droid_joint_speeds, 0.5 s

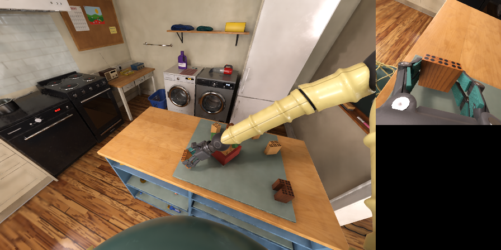R joints 121 16 39 124 -51 0 148, 545 128 92, -2 65 -76, 100 2 0, 76. Torso joints 701. Base. Camera 132 21 699, 74 20 -65, 26 -97 0

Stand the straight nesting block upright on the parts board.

[-0.26, 0.23, -0.09, 0.13, -0.05, 0.74, -0.11, 0.40, -0.001, 0.000, 0.000, 0.000]
